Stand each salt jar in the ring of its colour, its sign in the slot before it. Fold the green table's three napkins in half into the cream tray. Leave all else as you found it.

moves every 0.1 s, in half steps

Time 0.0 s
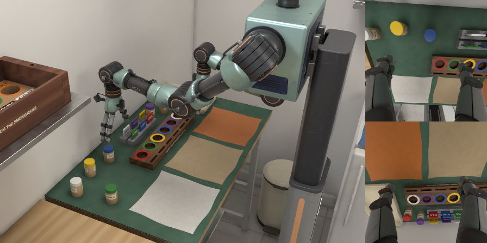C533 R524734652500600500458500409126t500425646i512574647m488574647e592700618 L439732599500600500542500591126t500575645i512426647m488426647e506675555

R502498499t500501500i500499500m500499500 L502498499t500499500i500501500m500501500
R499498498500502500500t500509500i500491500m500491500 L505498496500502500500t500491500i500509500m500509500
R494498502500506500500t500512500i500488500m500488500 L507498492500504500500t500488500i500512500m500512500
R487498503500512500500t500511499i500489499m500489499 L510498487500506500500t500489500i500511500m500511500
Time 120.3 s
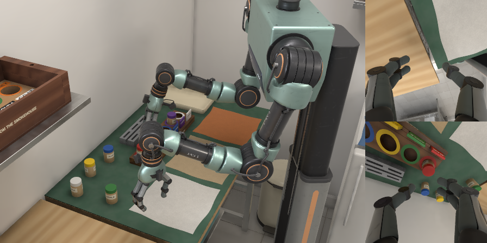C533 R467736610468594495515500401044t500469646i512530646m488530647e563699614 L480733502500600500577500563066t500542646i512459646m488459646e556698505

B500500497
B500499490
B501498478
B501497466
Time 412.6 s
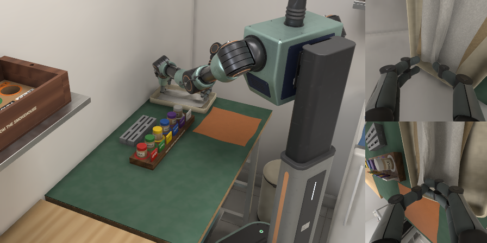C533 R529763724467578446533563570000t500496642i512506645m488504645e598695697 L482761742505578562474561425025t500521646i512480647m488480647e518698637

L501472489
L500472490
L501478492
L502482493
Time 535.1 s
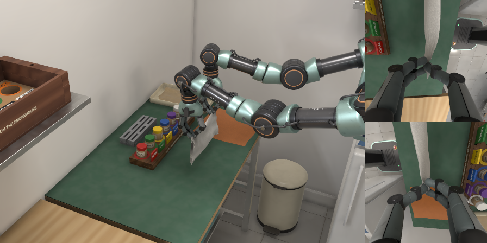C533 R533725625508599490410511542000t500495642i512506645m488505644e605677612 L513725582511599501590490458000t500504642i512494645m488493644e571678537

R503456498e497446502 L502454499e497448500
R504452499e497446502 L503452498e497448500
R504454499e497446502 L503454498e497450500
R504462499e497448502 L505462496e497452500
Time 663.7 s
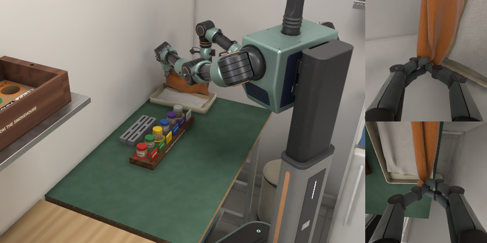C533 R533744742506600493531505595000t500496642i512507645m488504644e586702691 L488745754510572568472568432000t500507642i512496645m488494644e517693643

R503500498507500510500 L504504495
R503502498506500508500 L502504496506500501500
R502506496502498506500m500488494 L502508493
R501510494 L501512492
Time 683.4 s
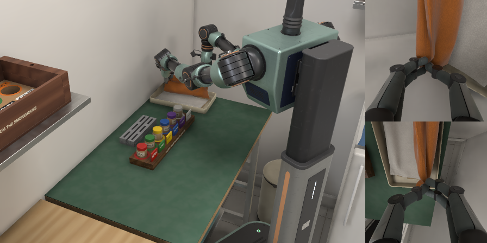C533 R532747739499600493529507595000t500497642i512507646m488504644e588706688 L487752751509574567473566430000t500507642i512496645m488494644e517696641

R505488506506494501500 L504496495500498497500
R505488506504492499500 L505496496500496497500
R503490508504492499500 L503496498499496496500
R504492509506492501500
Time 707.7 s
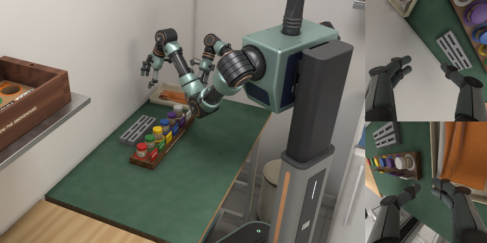C533 R522749712471582450532557575020t500481645i512518647m488518647e593714684 L464722682463591519533531411060t500539645i512462647m488462646e525718624

L499498478502492506500
hold
L502498496501498502500
hold
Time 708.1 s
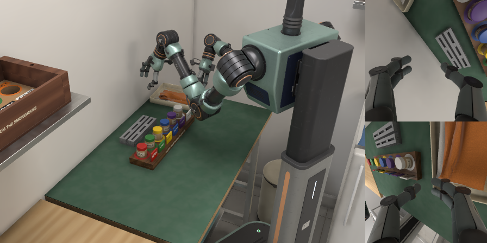C533 R522749712471582450532557575020t500481645i512518647m488518647e593713684 L464722680461590518535533412060t500539645i512462647m488462646e526720623

L502498499500500500500
R500498500t500496500i500504500m500504500
R492498506501500502500t500493500i500508500m500507500
R481498515504502502500i500507500
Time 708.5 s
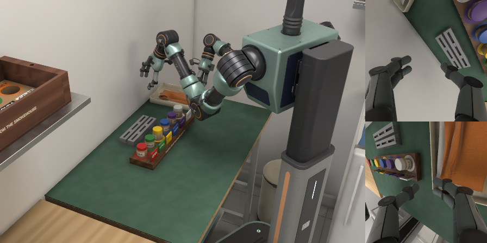C533 R521749713471582450532557576029t500476645i512523647m488522647e593713685 L464722680461590518535533412060t500539645i512462647m488462646e526720623

R469498526505502504500t500496500
R458500534508504507500m500502500
R454502538510504507500
R454504538510504507500
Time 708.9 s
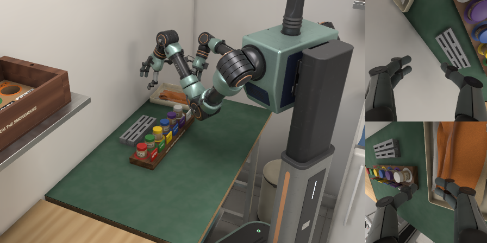C533 R512749721467583456532554578034t500474645i512526647m488525647e589706690 L464722681461590518535533412060t500539645i512462647m488462646e526720623

R457504536510504507500
R461504535510506507500
R465506530510506507500
R471508525509504508500
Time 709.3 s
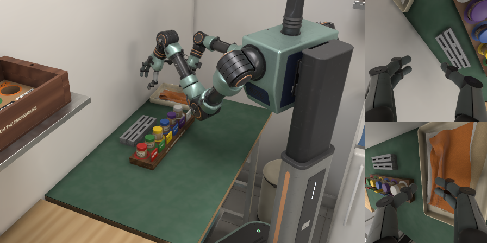C533 R503751728462584462532550580035t500474645i512526647m488525647e585695696 L464722680461590518535533412060t500539645i512462647m488462646e526720623

R477508520510504507500
R485508517510504507500
R491510512509504506500
R498512507508504507500
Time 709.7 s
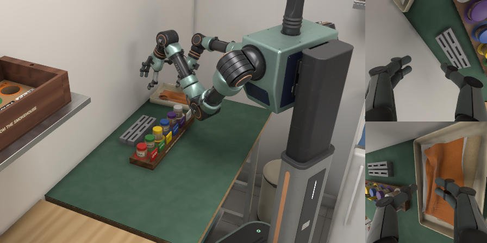C533 R500753732458585468531547582035t500474645i512526647m488525647e584691698 L464722680461590518535533412060t500539645i512462647m488462646e526720623

R502514503506504505500
R504522499505504504500
R504524499504504502500
R504526499502504503500
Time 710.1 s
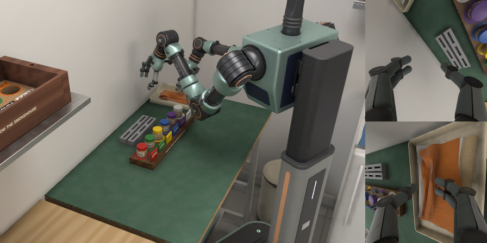C533 R500759733455585472533545583035t500474645i512526647m488525647e585695696 L464722680461590518535533412060t500539645i512462647m488462646e526720623

R505524496502504503500
R505520496
R502516493501502502500
R501510492501502502500
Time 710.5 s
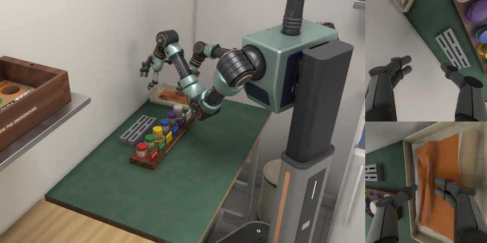C533 R500763732453584474534544583035t500474645i512526647m488525647e586697695 L464722680461590518535533412060t500539645i512462647m488462646e526720623

R500506487
R497500487500500500500
R497496487498498501500
R498496484
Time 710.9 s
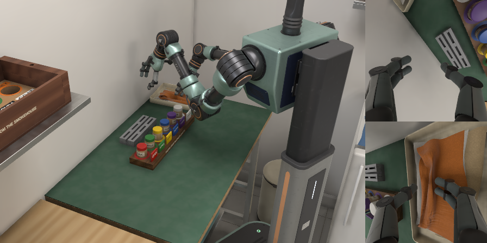C533 R499764730452584473533545583035t500474645i512526647m488525647e585698694 L464722680461590518535533412060t500539645i512462647m488462646e526720623

R499496483497498500500
R498496481497498500500
R499496483498498501500
R499496483497498502500
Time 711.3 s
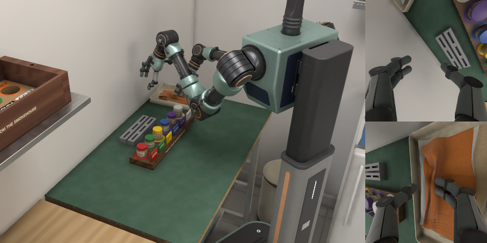C533 R498764727453583472532546583035t500474645i512526647m488525647e585698693 L464722680461590518535533412060t500539645i512462647m488462646e526720623

R499496483494498502500
R498492484494498502500
R499492486495498504500
R499490486495496504500
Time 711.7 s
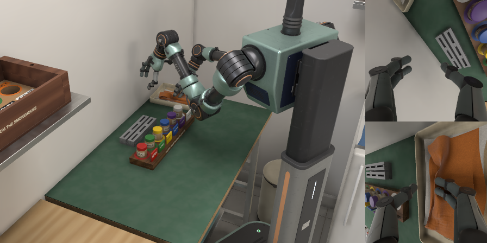C533 R497763725451581468530550581035t500474645i512526647m488525647e585698692 L464722680461590518535533412060t500539645i512462647m488462646e526720623

R501490484494496505500
R501488484494498505500
R500486487494498502500
R501482489496496501500
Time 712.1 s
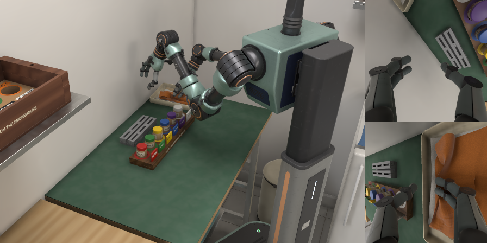C533 R496761722450579464527554580035t500474645i512526647m488525647e585698692 L464722680461590518535533412060t500539645i512462647m488462646e526720623

R501476492497496500500
R504474492498496497500
R504468492496494495500
R504466495498494494500
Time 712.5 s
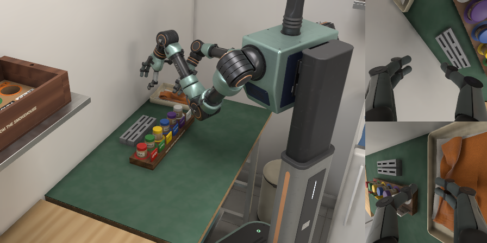C533 R496756721454579460525555579035t500474645i512526647m488525647e584696693 L464722680461590518535533412060t500539645i512462647m488462646e526720623

R506464495500494493500
R509462498501496492500
R512462499501496492500
R510464500500494490500
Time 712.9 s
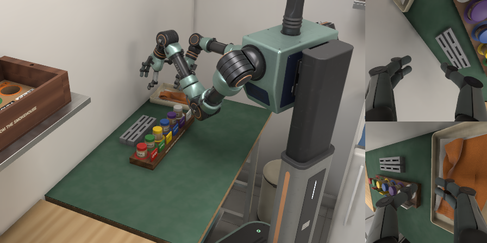C533 R497749721460582459526554580035t500474645i512526647m488525647e582693694 L464722680461590518535533412060t500539645i512462647m488462646e526720623

R510470500501496492500
R508476501501496494500
R508490497
hold
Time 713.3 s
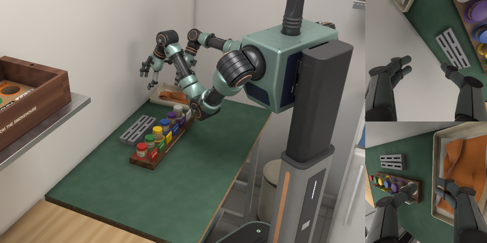C533 R498745722463583458526553581035t500474645i512526647m488525647e581689695 L464722680461590518535533412060t500539645i512462647m488462646e526720623

hold
hold
R508492501503500498500t500491500i500508500m500508500
R513488507505498496500t500487500i500512500m500513500
R520484513508494494500i500511500
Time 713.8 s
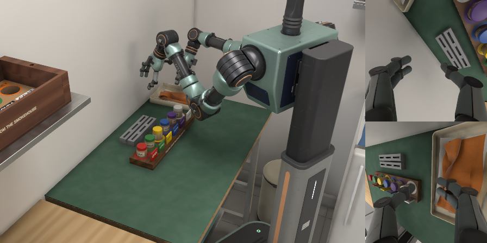C533 R499745722465584459526551582048t500467645i512532647m488531647e581689695 L464722680461590518535533412060t500539645i512462647m488462646e526720623

R527480519510490493500
R534474524513488490500
R538474529513488487500
R540478530515488486500
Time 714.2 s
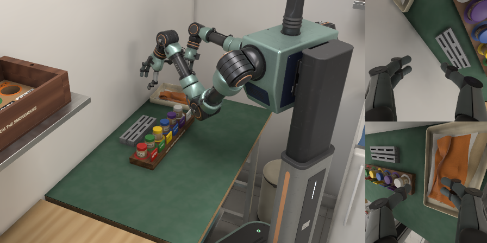C533 R504741727472589463523544587059t500461645i512538647m488538647e581687697 L464722680461590518535533412060t500539645i512462647m488462646e526720623

R542480528515486486500
R542484528516486488500
R543486530517484489500
R545490529517482492500
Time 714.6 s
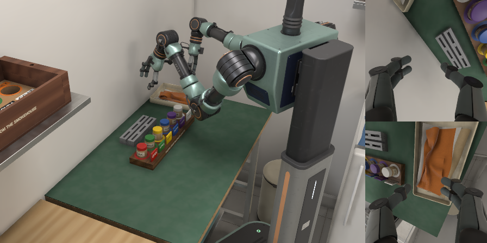C533 R512738734484594470518532593060t500461645i512538647m488538647e582687698 L464722680461590518535533412060t500539645i512462647m488462646e526720623

R545490529517482492500
R546492528518482491500
R546494528518482491500
R545496526518482494500
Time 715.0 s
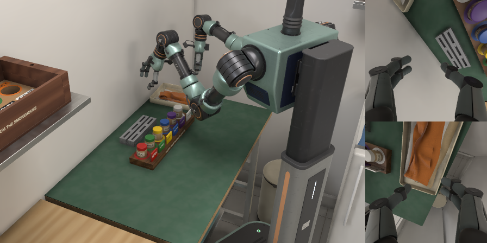C533 R522737741494598482506518598060t500461645i512538647m488538647e584692697 L464722680461590518535533412060t500539645i512462647m488462646e526720623

R545496526519482495500
R546498528520480497500
R546498528522480499500
R543498523517482499500
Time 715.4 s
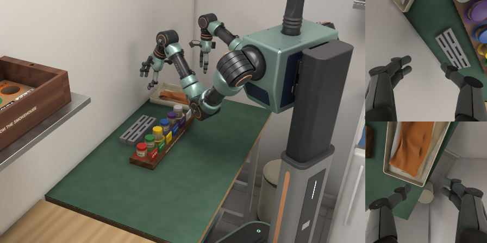C533 R530736747497600494495506600060t500461645i512538647m488538647e587699695 L464722680461590518535533412060t500539645i512462647m488462646e526720623

R537498519516484501500
R528498514513488500500
R519498508509492498500
R510498503504496499500
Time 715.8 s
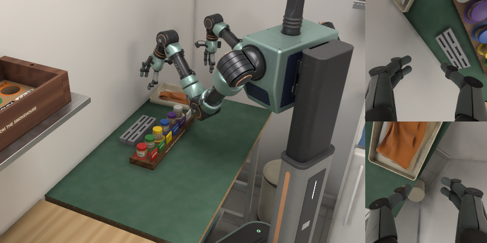C533 R537737751497600504484495599060t500461645i512538647m488538647e590704693 L464722681461590518535533412060t500539645i512462647m488462646e526720623

R503498500
hold
hold
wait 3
R499498498
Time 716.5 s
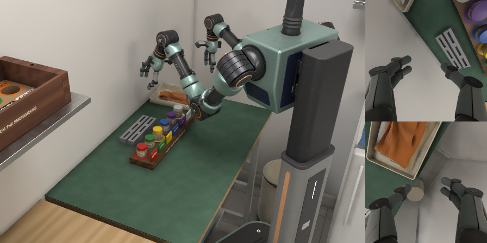C533 R538737751497600505483495598060t500461645i512538647m488538647e590705693 L464722680461590518535533412060t500539645i512462647m488462646e526720623

hold
hold
hold
R502494499 L502494499
R502482499e498482504 L502484499e496484501
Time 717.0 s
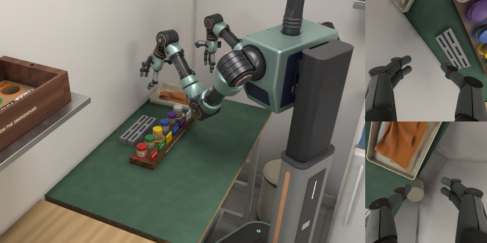C533 R537736751497600505483495598060t500461645i512538647m488538647e590704693 L464721681461590518535533412060t500539645i512462647m488462646e526720623

R502468499e498466504 L500468497e497468500
R502452499e498452504 L500452497e497454500
R503444498e498448504 L502442496e495450504
R503444498e498450504 L503446498e496452505
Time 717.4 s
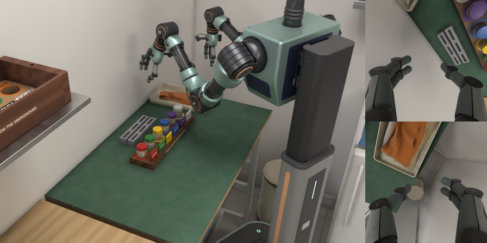C533 R537726751497600505483495598060t500461645i512538647m488538647e590697693 L464711680461590518535533412060t500539645i512462647m488462646e525712623

R502450499e498452504 L502452499e497454502
R502454499e498452504 L502454499e497454502
R502458499e500454503 L502456499e498456501
R503458498e500454503 L502456499e498456501
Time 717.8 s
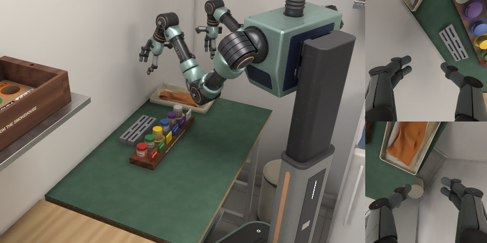C533 R537717751497600505483495598060t500461645i512538647m488538647e590687693 L464702681461590518535533412060t500539645i512462647m488462646e525703624

R502458496e498454501 L503458498e499456498
R502456496e498452501 L503456498e499456498
R500460497e500452500 L502462499e500456497
R502476499e501466502 L502476499e500468497
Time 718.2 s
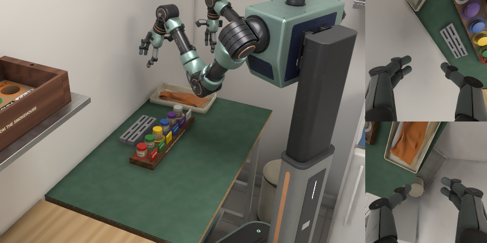C533 R537709751497600505483495598060t500461645i512538647m488538647e590679693 L464695681461590518535533412060t500539645i512462647m488462646e525694623

hold
R503498498
R502496499
hold
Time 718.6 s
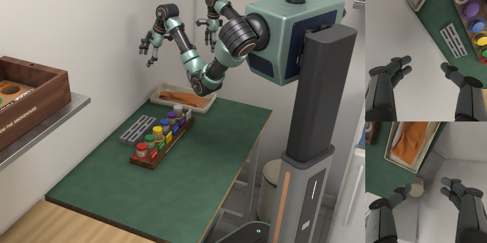C533 R537709751497600505483495598060t500461645i512538647m488538647e590677693 L464695681461590518535533412060t500539645i512462647m488462646e526693623

hold
hold
hold
hold
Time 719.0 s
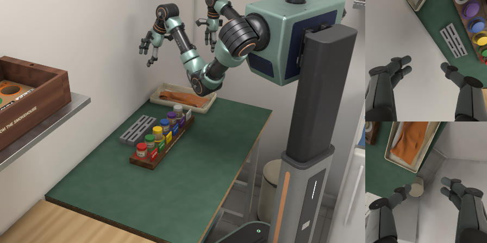C533 R537709751497600505483495598060t500461645i512538647m488538647e590677693 L464694680461590518535533412060t500539645i512462647m488462646e526693623

hold
hold
hold
hold
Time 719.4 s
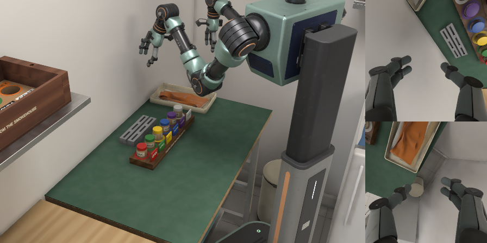C533 R537709751497600505483495598060t500461645i512538647m488538647e590677693 L464694681461590518535533412060t500539645i512462647m488462646e526693623

done
